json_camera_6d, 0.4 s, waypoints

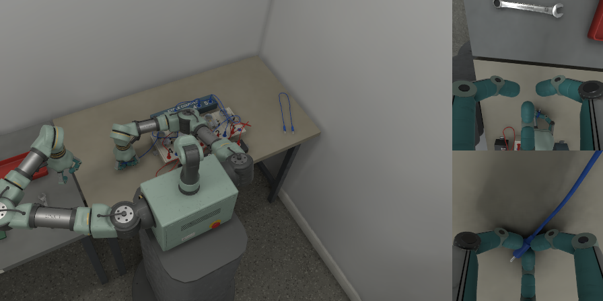R -450 64 1782, -12 57 81, 46 76 -46, 11, tips 0 -15 132, 10 7 131, -10 7 131. L -610 93 1511, -12 57 81, -90 -40 15, 24, tips 0 20 133, 17 -10 132, -17 -10 133. Base. Camera 1540, 11 -57 -81
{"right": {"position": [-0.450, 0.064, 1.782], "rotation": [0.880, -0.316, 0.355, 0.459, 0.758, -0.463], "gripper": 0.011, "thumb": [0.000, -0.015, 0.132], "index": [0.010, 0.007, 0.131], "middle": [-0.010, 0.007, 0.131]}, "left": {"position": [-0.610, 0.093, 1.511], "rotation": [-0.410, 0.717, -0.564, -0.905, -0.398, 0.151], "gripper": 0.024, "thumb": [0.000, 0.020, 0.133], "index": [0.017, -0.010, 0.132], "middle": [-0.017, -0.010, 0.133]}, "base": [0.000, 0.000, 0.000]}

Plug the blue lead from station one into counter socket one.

{"right": {"position": [-0.446, 0.045, 1.755], "rotation": [0.880, -0.315, 0.355, 0.459, 0.759, -0.463], "gripper": 0.000, "thumb": [0.000, -0.010, 0.129], "index": [0.008, 0.003, 0.129], "middle": [-0.010, 0.003, 0.129]}, "left": {"position": [-0.609, 0.092, 1.511], "rotation": [-0.410, 0.719, -0.561, -0.904, -0.401, 0.148], "gripper": 0.024, "thumb": [0.000, 0.020, 0.133], "index": [0.017, -0.010, 0.133], "middle": [-0.018, -0.010, 0.133]}, "base": [0.000, 0.000, 0.000]}
